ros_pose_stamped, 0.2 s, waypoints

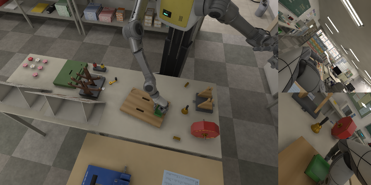R 575 243 42, 24 6 -97, -18 98 2, 36, tips 12 11 134, 16 79 135, 7 48 68, -11 46 60. L 383 556 598, 77 -63 2, -63 -77 -4, 74, tips 9 10 133, 16 -112 134, 6 -47 80, -10 -43 72. Camera 1058 410 1039, -44 -32 -84, -60 80 0
right_pose: {position: {x: 0.5754, y: 0.2426, z: 0.0417}, orientation: {x: -0.089, y: 0.988, z: 0.020, w: 0.122}}
right_gripper: {position: 0.0360}
right_thumb: {thumb_x: 0.0122, thumb_y: 0.0114, thumb_z: 0.1340}
right_index: {index_x: 0.0163, index_y: 0.0790, index_z: 0.1352}
right_middle: {middle_x: 0.0069, middle_y: 0.0483, middle_z: 0.0678}
right_ring: {ring_x: -0.0107, ring_y: 0.0462, ring_z: 0.0600}
left_pose: {position: {x: 0.3833, y: 0.5564, z: 0.5983}, orientation: {x: 0.655, y: -0.250, z: 0.677, w: 0.225}}
left_gripper: {position: 0.0737}
left_thumb: {thumb_x: 0.0087, thumb_y: 0.0101, thumb_z: 0.1330}
left_index: {index_x: 0.0164, index_y: -0.1122, index_z: 0.1342}
left_middle: {middle_x: 0.0063, middle_y: -0.0474, middle_z: 0.0803}
left_ring: {ring_x: -0.0103, ring_y: -0.0431, ring_z: 0.0720}

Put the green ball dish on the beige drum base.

right_pose: {position: {x: 0.5757, y: 0.2427, z: 0.0430}, orientation: {x: -0.089, y: 0.988, z: 0.019, w: 0.122}}
right_gripper: {position: 0.0366}
right_thumb: {thumb_x: 0.0123, thumb_y: 0.0112, thumb_z: 0.1340}
right_index: {index_x: 0.0163, index_y: 0.0797, index_z: 0.1352}
right_middle: {middle_x: 0.0069, middle_y: 0.0478, middle_z: 0.0682}
right_ring: {ring_x: -0.0107, ring_y: 0.0461, ring_z: 0.0603}
left_pose: {position: {x: 0.3837, y: 0.5567, z: 0.5981}, orientation: {x: 0.655, y: -0.250, z: 0.677, w: 0.225}}
left_gripper: {position: 0.0735}
left_thumb: {thumb_x: 0.0088, thumb_y: 0.0099, thumb_z: 0.1331}
left_index: {index_x: 0.0168, index_y: -0.1125, index_z: 0.1348}
left_middle: {middle_x: 0.0063, middle_y: -0.0474, middle_z: 0.0802}
left_ring: {ring_x: -0.0109, ring_y: -0.0430, ring_z: 0.0722}
